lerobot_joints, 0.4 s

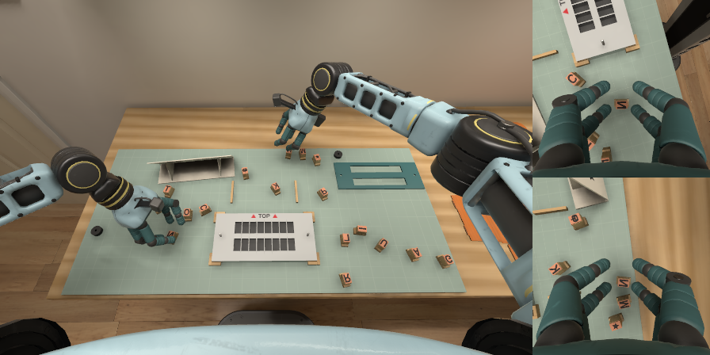R joints 73 18 -86 54 97 -64 37, 597 -51 891, 5 40 -91, 99 -12 0, 27, tips 19 -21 131, 19 22 131, -19 22 131, -19 -22 131. L joints 31 77 -56 123 91 -66 21, 330 221 888, -12 -40 -91, -96 28 0, 28, tips 19 22 131, 19 -22 131, -19 -22 131, -19 22 131. Torso joints 743. Base. Head 0 57. Camera 124 1 1429, 54 0 -84, 0 -100 0
{"right_j1.pos": 73.1, "right_j2.pos": 18.1, "right_j3.pos": -86.0, "right_j4.pos": 53.8, "right_j5.pos": 97.0, "right_j6.pos": -63.9, "right_j7.pos": 37.0, "right_grip.pos": 24, "right_thumb_x.pos": 18.6, "right_thumb_y.pos": -21.4, "right_thumb_z.pos": 130.8, "right_index_x.pos": 18.6, "right_index_y.pos": 22.0, "right_index_z.pos": 130.9, "right_middle_x.pos": -18.6, "right_middle_y.pos": 22.0, "right_middle_z.pos": 130.9, "right_ring_x.pos": -18.6, "right_ring_y.pos": -22.0, "right_ring_z.pos": 130.9, "left_j1.pos": 31.2, "left_j2.pos": 77.2, "left_j3.pos": -55.5, "left_j4.pos": 123.4, "left_j5.pos": 91.0, "left_j6.pos": -66.4, "left_j7.pos": 21.0, "left_grip.pos": 25, "left_thumb_x.pos": 18.6, "left_thumb_y.pos": 22.1, "left_thumb_z.pos": 130.9, "left_index_x.pos": 18.6, "left_index_y.pos": -21.9, "left_index_z.pos": 131.3, "left_middle_x.pos": -18.6, "left_middle_y.pos": -21.9, "left_middle_z.pos": 131.3, "left_ring_x.pos": -18.6, "left_ring_y.pos": 21.8, "left_ring_z.pos": 130.9, "t1.pos": 742.7, "forward.pos": 0.0, "left.pos": 0.0, "turn_left.pos": 0.0, "pan.pos": 0.0, "tilt.pos": 57.3}

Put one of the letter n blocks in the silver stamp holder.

{"right_j1.pos": 72.2, "right_j2.pos": 19.2, "right_j3.pos": -86.4, "right_j4.pos": 54.4, "right_j5.pos": 96.7, "right_j6.pos": -60.9, "right_j7.pos": 39.9, "right_grip.pos": 25, "right_thumb_x.pos": 18.6, "right_thumb_y.pos": -21.6, "right_thumb_z.pos": 130.9, "right_index_x.pos": 18.6, "right_index_y.pos": 22.5, "right_index_z.pos": 130.8, "right_middle_x.pos": -18.6, "right_middle_y.pos": 22.5, "right_middle_z.pos": 130.8, "right_ring_x.pos": -18.6, "right_ring_y.pos": -22.5, "right_ring_z.pos": 130.8, "left_j1.pos": 30.8, "left_j2.pos": 76.8, "left_j3.pos": -55.8, "left_j4.pos": 122.9, "left_j5.pos": 90.3, "left_j6.pos": -65.9, "left_j7.pos": 20.8, "left_grip.pos": 25, "left_thumb_x.pos": 18.6, "left_thumb_y.pos": 22.4, "left_thumb_z.pos": 131.1, "left_index_x.pos": 18.6, "left_index_y.pos": -22.5, "left_index_z.pos": 131.3, "left_middle_x.pos": -18.6, "left_middle_y.pos": -22.5, "left_middle_z.pos": 131.3, "left_ring_x.pos": -18.6, "left_ring_y.pos": 22.5, "left_ring_z.pos": 131.3, "t1.pos": 742.8, "forward.pos": 0.0, "left.pos": 0.0, "turn_left.pos": 0.0, "pan.pos": 0.0, "tilt.pos": 57.3}
